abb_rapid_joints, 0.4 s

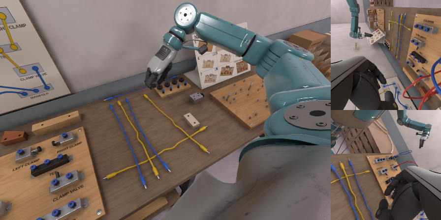R joints 64 72 -47 95 117 -81 -79, 449 -343 250, 22 7 -97, -9 100 5, 3, tips 18 34 107, 18 60 108, 6 44 74. L joints 43 59 -7 102 102 -76 -94, 519 321 334, 75 -15 -64, 20 98 0, 10, tips 18 -29 107, 18 -65 108, 6 -44 74. Torso joints 346. Base. Head -45 46. Camera 112 -57 584, 50 -49 -72, -70 -71 0
T_ROB_R: MoveAbsJ [63.5,71.5,-47.1,95.0,117.0,-81.2,-78.8], vmax, fine, tool0;
T_ROB_R: g_MoveTo 3.4;
T_ROB_R: Set_thumb [17.6,33.6,106.6];
T_ROB_R: Set_index [18.3,60.4,107.9];
T_ROB_R: Set_middle [6.4,43.6,74.3];
T_ROB_L: MoveAbsJ [42.5,58.5,-7.1,102.2,101.7,-75.7,-94.3], vmax, fine, tool0;
T_ROB_L: g_MoveTo 9.9;
T_ROB_L: Set_thumb [17.7,-29.3,106.6];
T_ROB_L: Set_index [17.6,-64.8,107.6];
T_ROB_L: Set_middle [6.0,-43.6,73.8];
Set_torso [346.2];
Set_base [0.0,0.0,0.0];
Set_head [-44.7,45.9];

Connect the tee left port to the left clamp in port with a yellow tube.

T_ROB_R: MoveAbsJ [61.2,66.5,-53.9,83.8,117.7,-96.0,-68.5], vmax, fine, tool0;
T_ROB_R: g_MoveTo 7.3;
T_ROB_R: Set_thumb [17.6,30.6,106.5];
T_ROB_R: Set_index [17.9,63.4,108.0];
T_ROB_R: Set_middle [6.3,43.6,75.0];
T_ROB_L: g_MoveTo 10.0;
T_ROB_L: Set_thumb [17.9,-28.7,106.5];
T_ROB_L: Set_index [17.5,-64.4,107.6];
T_ROB_L: Set_middle [5.7,-44.0,73.8];
Set_base [0.0,0.1,0.0];
